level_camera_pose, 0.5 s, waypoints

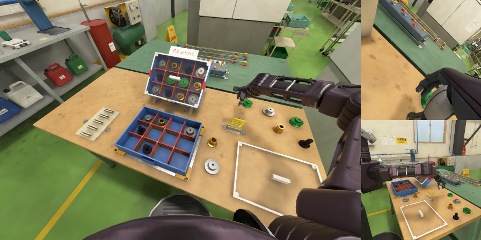R 319 448 482, -1 100 1, 30 -1 95, 36, tips 12 15 104, 20 64 105, 5 63 105, -8 34 55, -18 33 50. Base. Head 0 52. Camera 527, 0 79 62, 100 0 0
R580612370499600501530499595036t500500500i500500500m500500500r500500500l500500500 B500500500 E500500

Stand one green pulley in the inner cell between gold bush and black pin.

R601616382501600500545500589036r500500499l500500499 E500499
